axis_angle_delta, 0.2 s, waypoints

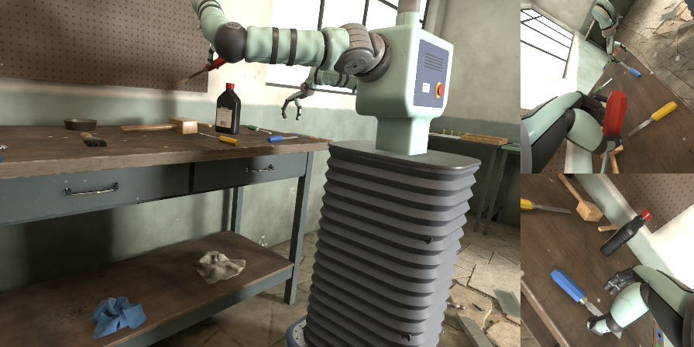R 497 -86 992, 0 0 -100, 99 17 0, 49, tips 13 9 105, 18 70 106, 3 72 105. L 535 305 1156, 23 6 -97, -26 97 0, 19, tips 12 -22 104, 18 -53 105, 4 -55 105. Base. Camera -460 1063 1085, 67 -70 -23, -70 -71 9

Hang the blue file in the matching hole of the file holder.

right position: 0.0 0.0 0.0; rotation: 0.88 -0.37 0.30 0.1; gripper: 3.2; thumb: 0.1 1.7 -0.2; index: 0.0 -1.1 -0.1; middle: 0.0 -0.8 -0.1
left position: -0.1 0.0 0.1; gripper: 0.4; thumb: 0.1 -1.8 -0.6; index: -0.1 1.1 -0.4; middle: 0.0 0.8 -0.3
base: 0.0 0.0 0.0
